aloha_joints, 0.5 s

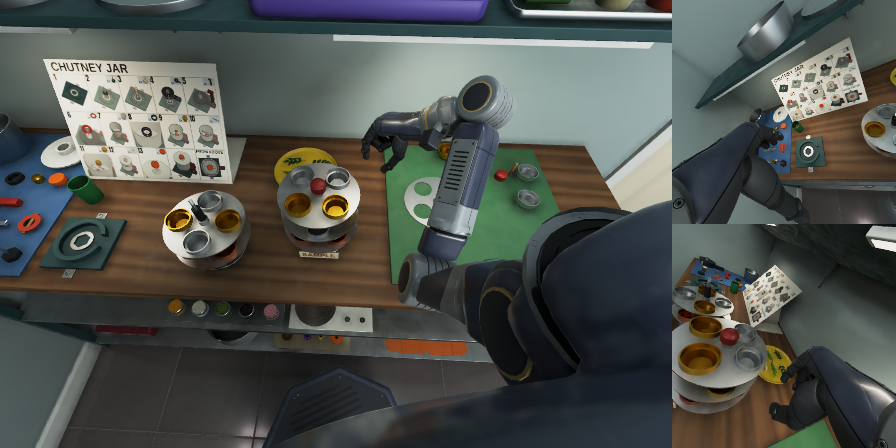R joints 19 32 16 100 39 -108 -40, 491 -282 192, 8 22 -97, 87 46 18, 19, tips 15 23 125, 15 71 126, 7 43 74, -10 40 66, -21 39 60. L joints 69 88 -48 94 76 -97 19, 485 367 394, 0 0 -100, -100 0 0, 96, tips 15 12 123, 21 -106 124, 4 -106 125, -13 -107 122, -28 -104 102. Torso joints 648. Base. Head -22 57. Camera 98 -26 655, 50 -21 -84, -38 -92 0
[1.200, 1.528, -0.840, 1.648, 1.324, -1.699, 0.324, 1.00, 0.015, 0.012, 0.123, 0.021, -0.106, 0.124, 0.004, -0.106, 0.125, -0.013, -0.107, 0.122, -0.028, -0.104, 0.102, 0.333, 0.554, 0.283, 1.740, 0.680, -1.880, -0.695, 0.20, 0.015, 0.023, 0.125, 0.015, 0.071, 0.126, 0.007, 0.043, 0.074, -0.010, 0.040, 0.066, -0.021, 0.039, 0.060, 0.648, 0.000, 0.000, 0.000, -0.392, 0.996]

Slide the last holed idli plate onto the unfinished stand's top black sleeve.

[1.199, 1.528, -0.841, 1.648, 1.324, -1.698, 0.324, 1.00, 0.015, 0.012, 0.123, 0.021, -0.106, 0.124, 0.004, -0.106, 0.125, -0.013, -0.107, 0.122, -0.028, -0.104, 0.102, 0.565, 0.562, 0.324, 1.506, 0.641, -1.885, -0.977, 0.20, 0.015, 0.023, 0.125, 0.015, 0.071, 0.126, 0.007, 0.044, 0.074, -0.010, 0.040, 0.065, -0.022, 0.039, 0.059, 0.648, 0.000, 0.000, 0.000, -0.392, 0.996]
